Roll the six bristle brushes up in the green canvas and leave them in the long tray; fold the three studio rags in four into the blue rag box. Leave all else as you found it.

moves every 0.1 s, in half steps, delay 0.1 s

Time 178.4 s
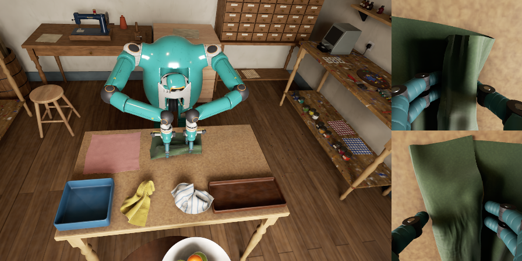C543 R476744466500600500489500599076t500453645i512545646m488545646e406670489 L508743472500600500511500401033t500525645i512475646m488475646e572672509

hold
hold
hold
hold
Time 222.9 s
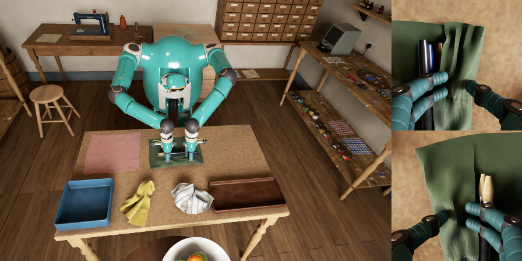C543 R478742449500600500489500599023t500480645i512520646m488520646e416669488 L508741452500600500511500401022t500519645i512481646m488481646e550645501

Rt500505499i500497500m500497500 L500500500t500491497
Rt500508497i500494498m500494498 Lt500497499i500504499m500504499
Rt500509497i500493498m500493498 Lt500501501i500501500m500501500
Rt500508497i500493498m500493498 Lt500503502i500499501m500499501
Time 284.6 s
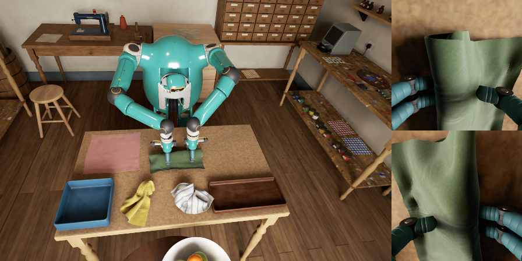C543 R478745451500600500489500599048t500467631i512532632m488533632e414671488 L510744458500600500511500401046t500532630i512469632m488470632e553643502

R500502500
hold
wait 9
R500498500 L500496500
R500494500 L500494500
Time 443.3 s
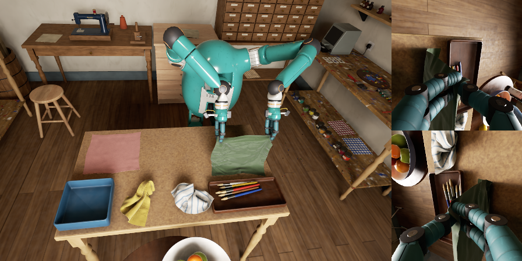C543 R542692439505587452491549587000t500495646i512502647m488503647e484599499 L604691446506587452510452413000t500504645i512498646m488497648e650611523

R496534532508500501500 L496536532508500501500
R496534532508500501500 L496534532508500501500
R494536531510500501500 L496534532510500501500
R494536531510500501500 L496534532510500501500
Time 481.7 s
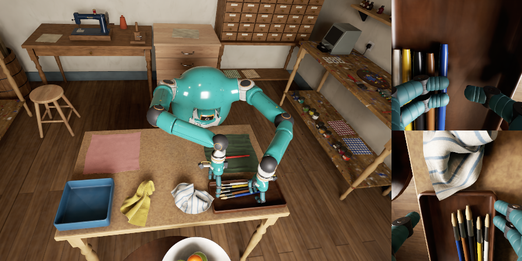C543 R537727399502597476489524596101t500441645i512558646m488558646e468665446 L588744398500600497524497403018t500518630i512483631m488484631e624683465

L510502499498502500500
L510502499
L510500499i500501500
L508500499
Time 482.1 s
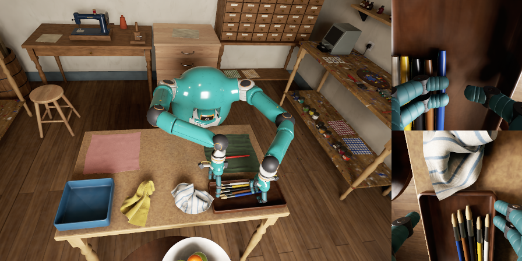C543 R537727399502597476489524596101t500441645i512558646m488558646e468665446 L590744398500600496523496403018t500518630i512483630m488483630e625683466

hold
hold
L500500500
hold
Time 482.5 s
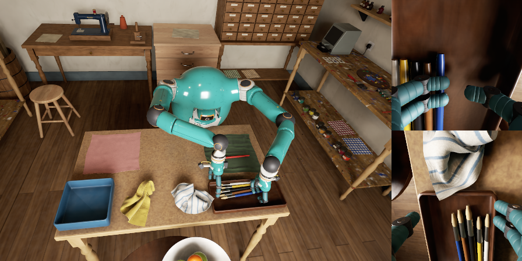C543 R537727399502597476489524596101t500441645i512558646m488558646e468665446 L590744398500600496523496403018t500518630i512483630m488483630e625683466

hold
R507498495498500500500 L502494500
R511498491494498499500 L502488500
R516496488490496499500 L502484502502502500500
R518496484490496499500 L502482502504502501500
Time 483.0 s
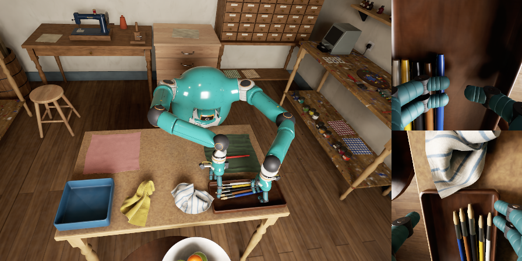C543 R538726397503597474489526596101t500441645i512558646m488558646e469665446 L591743398500600496523496403018t500518630i512483630m488483630e626682466

R522496483490498499500 L502482500504502501500
R524498483490498501500 L504484501t500501500i500499500
R528500484490496501500 L510488503502504500500
R535502482488494500500 L518490504
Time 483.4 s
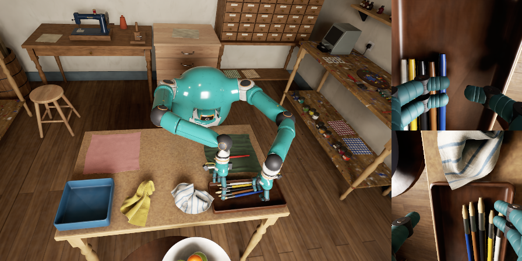C543 R542726394503594467487533593101t500441645i512558646m488558646e473665446 L591739398500600498522498402018t500518630i512483630m488483631e625681466

R539504481488494500500 L526492505502504500500
R543504481488496500500 L531492506500506500500i500499500m500499500
R545504482490496501500 L533494506500506500500
R543506481490496501500 L531496506502506500500t500501500
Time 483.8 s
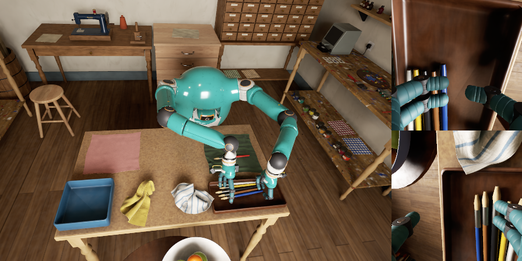C543 R550726390504591460483540590101t500441645i512558646m488558646e481667446 L596737399500600499518499402019t500519630i512482630m488483631e628680468

R534508484490496501500 L524496505
R526508489492496499500 L516498502500502500500
R517506492494498499500 L508498501500502498500
R511508495
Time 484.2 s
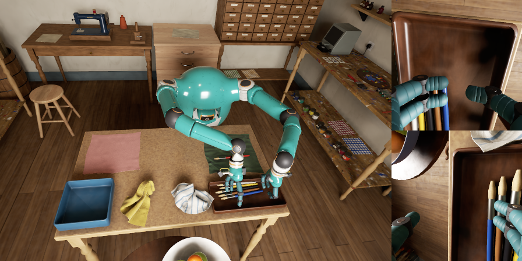C543 R559728386505588453480547586101t500441645i512558646m488558646e489669447 L602736400500600500515500401021t500520630i512482631m488482631e630679469

R509510495498500500500 L500500500500500500500
R508512497498498500500
R506512499496498499500
R504510499
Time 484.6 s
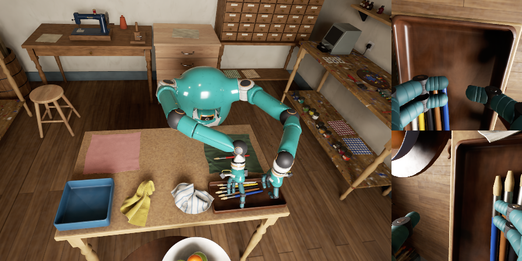C543 R561730385506587452479548585101t500441645i512558646m488558646e491670447 L602736400500600500515500401021t500520630i512482631m488482631e630679469

R504508497
R504506499
R502504500
hold
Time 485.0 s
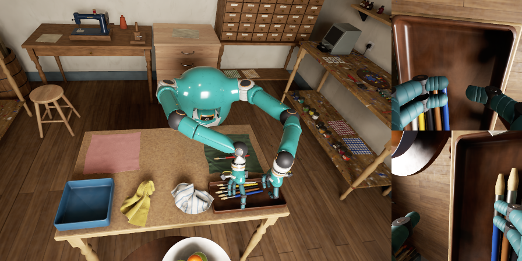C543 R561731385506587451479549585101t500441645i512558646m488558646e491671447 L602736400500600500515500401021t500520630i512482631m488482631e630679469

hold
hold
R500502498
R501504496
R501506494
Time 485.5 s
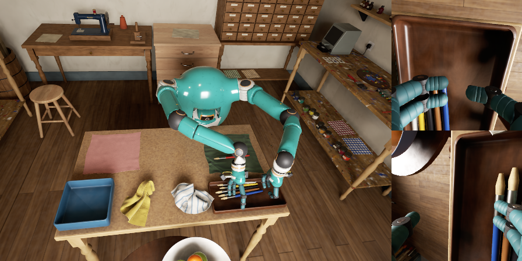C543 R561732384506587451479549585101t500441645i512558646m488558646e492672447 L602736400500600500515500401021t500520630i512482631m488482631e630679469

R501506494
R500506498
R500504500
R500504500
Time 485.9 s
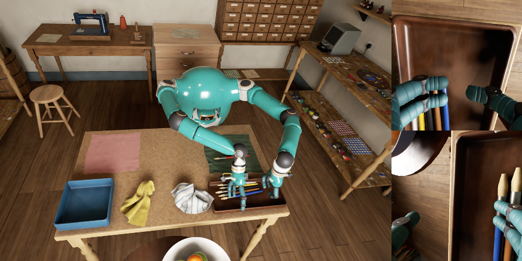C543 R561733384506587451479549585101t500441645i512558646m488558647e492673447 L602736400500600500515500401021t500520630i512482631m488482631e630679469

hold
R504504501
R508504501498502500500
R512504502
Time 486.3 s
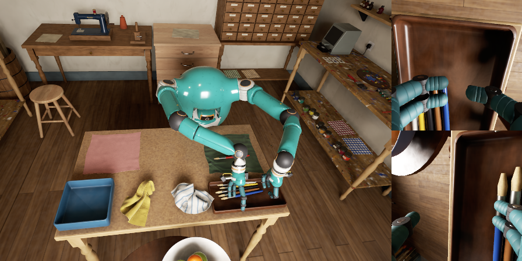C543 R562733384506587451479549585100t500441645i512558646m488557647e492673447 L602736400500600500515500401021t500520630i512482631m488482631e630679469

R512504500m500502500
R512504502500502500500
R512502502500502498500m500503500
R514502502
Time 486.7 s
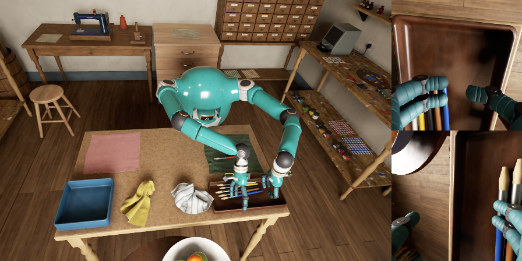C543 R564733384505587451480549585099t500441645i512557647m488556647e495673448 L602736400500600500515500401021t500520630i512482631m488482631e630679469

R512502502500502498500
R508502501
Ri500501500m500503500
hold
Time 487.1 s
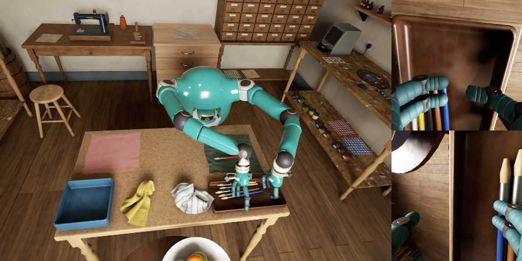C543 R566734384506587451482549585100t500441645i512557647m488557647e497674449 L602736400500600500515500401021t500520630i512482631m488482631e630679469

hold
R499502504498498502500m500504499
R499502508
R499502506500498502500i500502500
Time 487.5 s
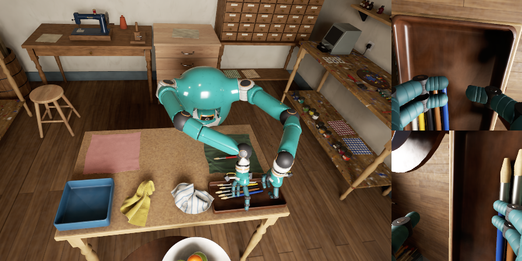C543 R566734385506587450481550585099t500441645i512557647m488556647e497674449 L602736400500600500515500401021t500520630i512482631m488482631e630679469

R500504502
Rm500506499
R500506500
hold
Rm500506499
Rm500507499
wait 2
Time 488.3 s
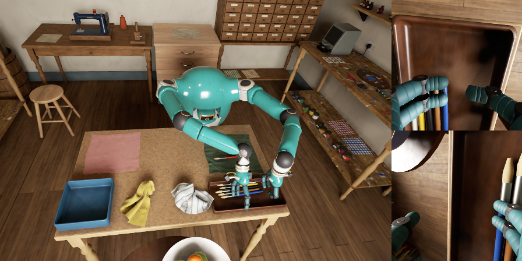C543 R566734385505587451480549585100t500440645i512558647m488557647e497674449 L602736400500600500515500401021t500520630i512482631m488482631e630679469

R502504502m500508498
R504504502
R508504501
R510504501
R512504502m500507499
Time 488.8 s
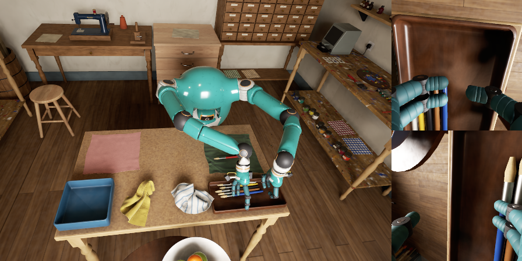C543 R567734385505587451480549585101t500440645i512559647m488558646e498674449 L602736400500600500515500401021t500520630i512482631m488482631e630679469

R512502502498502498500i500499500
R514502502
R514504502
R512504502
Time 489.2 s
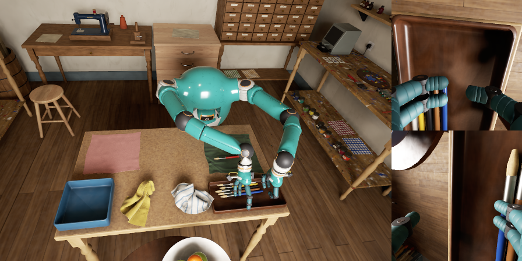C543 R569734385506587450481550585101t500441645i512558647m488559646e500674449 L602736400500600500515500401021t500520630i512482631m488482631e630679469

R512502502500502500500
hold
hold
hold
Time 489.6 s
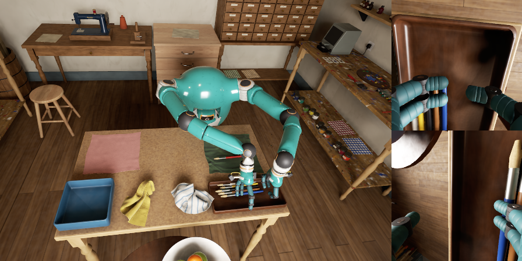C543 R571734385505587451482549585101t500441645i512558647m488559646e503675450 L602736400500600500515500401021t500520630i512482631m488482631e630679469

R494496501500500498500m500505500 L502502502
R488490500502502498500 L503506504500502500500
R480484497504502499500m500503500 L503508506
R478482499504502499500m500499500 L501508506500502500500
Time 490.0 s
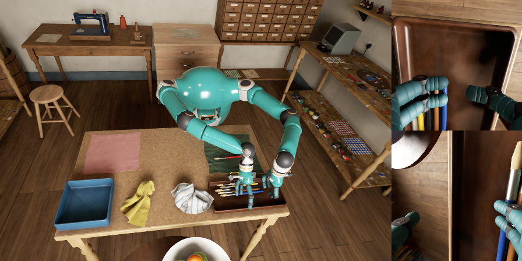C543 R569733386506587452483549586103t500441645i512558647m488563646e500674450 L602737401500600500514500401021t500520630i512482631m488482631e632680470

R474482499504504499500m500495500 L503508506
R474486501506504501500 L503510506500502500500
R469490504510504501500 L503510504
R464494510512502500500 L503510504
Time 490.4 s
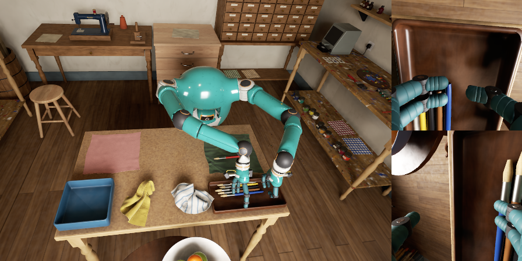C543 R564729385505589454485546588102t500441645i512558647m488560646e496672449 L603739402500600500513500401021t500520630i512482631m488482631e633680471

R458496515512504500500 L503512504500502500500
R453496518514504500500 L503512504
R455496522516504500500 L503512506
R457498523516504502500e464488495 L501512506
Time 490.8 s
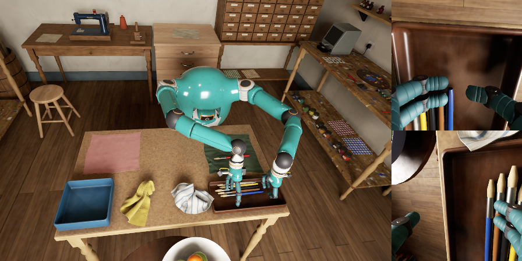C543 R555728389504593464488536592101t500441645i512558647m488559646e485669446 L604741403500600500512500401021t500520630i512482631m488482631e634681472

R463498519514502502500e468488498 L501510504
R472498515510502501500 L502506502500502500500e502496502
R485498508506502501500 L502504500
hold
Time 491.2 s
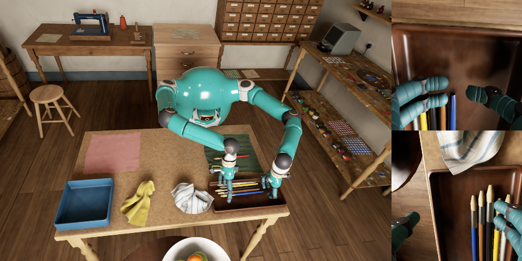C543 R548728393503596472489529595101t500441645i512558647m488559646e480667446 L604743404500600500511500401021t500520630i512482631m488482631e635682472

hold
hold
L496502499
R500500500 L494508499
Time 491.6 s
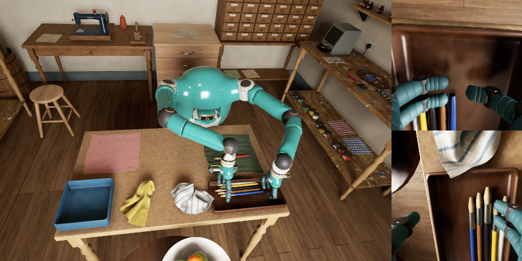C543 R547728394503596473489527596101t500441645i512558647m488559646e480667446 L604744404500600500511500401021t500520630i512482631m488482631e635681472

L494512499
L494512499
L494510499
L496508499
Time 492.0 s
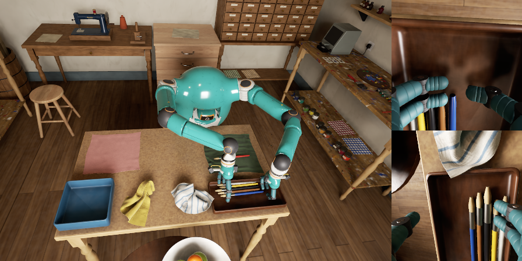C543 R547728394503596473489528596101t500441645i512558647m488559646e480667446 L603746404500600500511500401021t500520630i512482631m488482631e634682472

L498508500
L500508500
hold
hold
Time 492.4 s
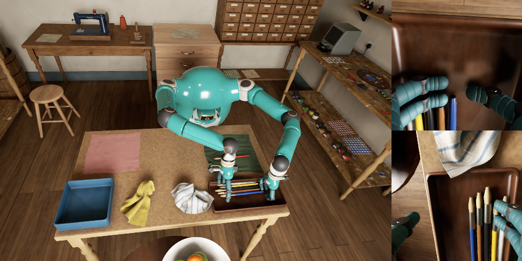C543 R547728394503596473489528596101t500441645i512558647m488559646e480667446 L602747404500600500511500401021t500520630i512482631m488482631e634683471

hold
L496500499
L492500499
L490500499
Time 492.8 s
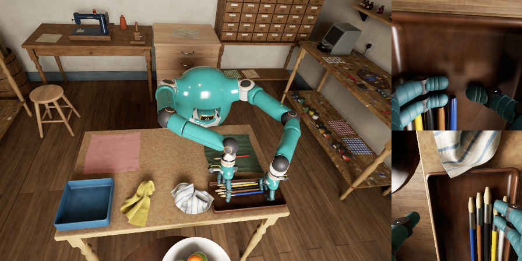C543 R547728394503596473489528596101t500441645i512558647m488559646e480667446 L602747404500600500511500401021t500520630i512482631m488482631e634683471

L490500499
L490500499
L490500499
L492500497
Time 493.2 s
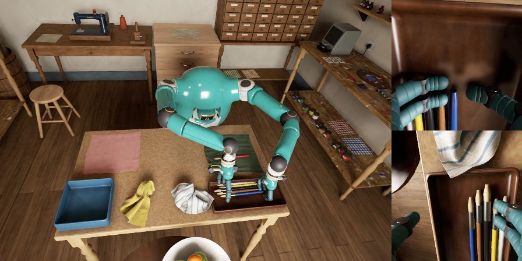C543 R547728394503596473489528596101t500441645i512558647m488559646e480667446 L600747403500600500511500401021t500520630i512482631m488482631e633683471

L495502493
L497502492
L497500492
L497500492
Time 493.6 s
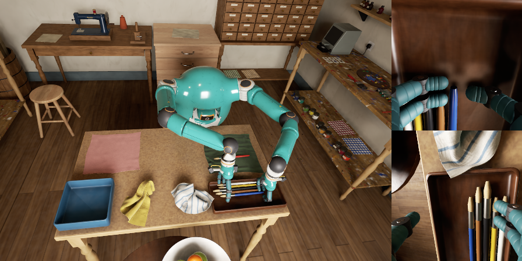C543 R547728394503596473489528596101t500441645i512558647m488559646e480667446 L599747402500600500511500401021t500519630i512482630m488482631e631684470

L497500492
L499500492
L499502492
hold
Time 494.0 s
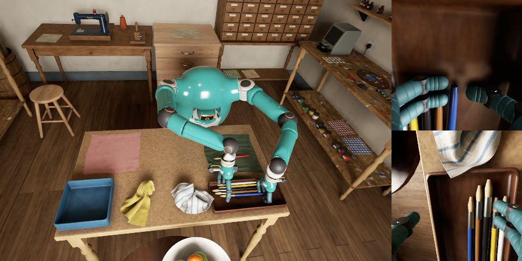C543 R547728394503596473489528596101t500441645i512558647m488559646e480667446 L598747400500600500511500401021t500519630i512482630m488482631e629684468

hold
hold
L500500500504500501500t500499500
L500500500508500501500
L498500500510500501500t500497499i500502499m500502499
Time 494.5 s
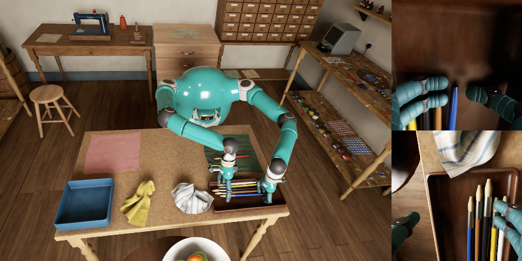C543 R547728394503596473489528596101t500441645i512558647m488559646e480667446 L598747400500600502511502401020t500519629i512482630m488482631e627684467

L498498500510500501500
L500498500510500501500t500497499m500502499
L498500500508500501500i500502500m500502500
L496500499m500502500
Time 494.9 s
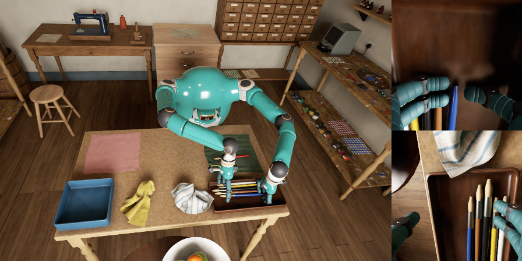C543 R547728394503596473489528596101t500441645i512558647m488559646e480667446 L598747400499600508511508401016t500517629i512483630m488483630e624685466

L494500499502500500500t500502501i500500501m500500501
L494500499t500502501
L492500499
L492500499
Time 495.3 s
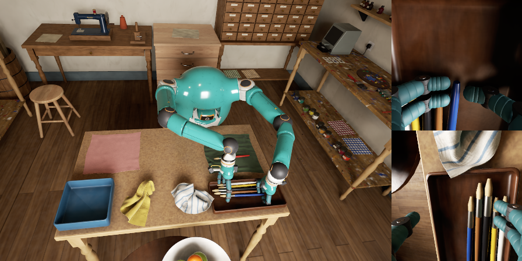C543 R547728394503596473489528596101t500441645i512558647m488559646e480667446 L597747400499599511511511401016t500517629i512484630m488484630e622685465

L494500499
L496502499
hold
hold
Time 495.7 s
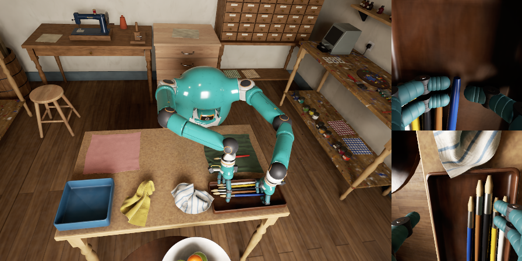C543 R547728394503596473489528596101t500441645i512558647m488559646e480667446 L596747400499599510511511401016t500517629i512484630m488484631e621685464

Lt500496500i500504500m500504500
Lt500495500i500505500m500505500
Lm500505500
Lt500501501i500505500m500501500
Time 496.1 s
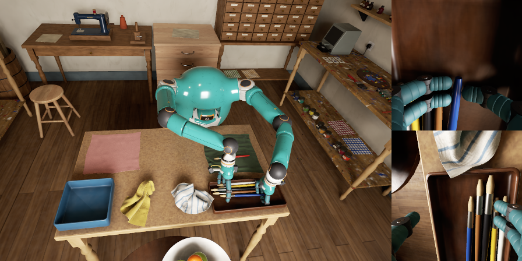C543 R547728394503596473489528596101t500441645i512558647m488559646e480667446 L596747400499599510511510401010t500514629i512487630m488487631e621685464

Li500501500
Lt500499499i500501499m500502499
Lt500497498m500503498
Li500501499
